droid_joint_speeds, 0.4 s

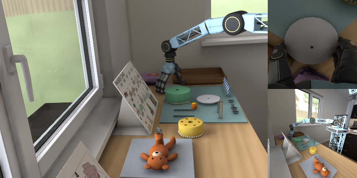R joints 13 82 -1 31 3 66 -73, 981 -205 800, 2 2 -100, 51 86 3, 152, tips 0 -99 172, 30 89 177, 0 94 176, -30 88 178. Torso joints 557. Camera 235 1447 1398, 51 -81 -31, -86 -51 -9

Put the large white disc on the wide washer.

[0.00, -0.01, 0.00, 0.00, 0.00, 0.01, 0.00, 0.00, 0.000, 0.000, 0.000, 0.000, 0.000, 0.000, 0.000, 0.000, 0.000, 0.000, 0.000, 0.000, 0.000]
